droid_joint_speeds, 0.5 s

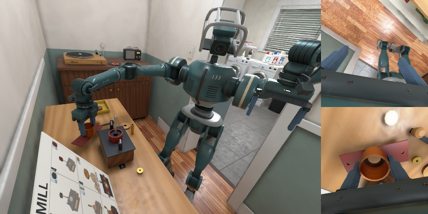R joints 90 31 -93 44 -89 89 83, 621 -325 76, -1 -1 -100, -93 -35 2, 58. L joints -11 127 34 108 131 -95 35, 357 312 316, 0 0 -100, 0 -100 0, 110. Torso joints 372. Base. Camera 912 220 529, -76 -45 -47, -56 82 13

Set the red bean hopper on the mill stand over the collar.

[0.40, -0.11, 0.10, 0.15, 0.08, 0.44, -0.29, 0.56, 0.00, 0.00, 0.00, 0.00, 0.00, 0.00, 0.00, 0.00, 0.000, 0.000, 0.000, 0.000]
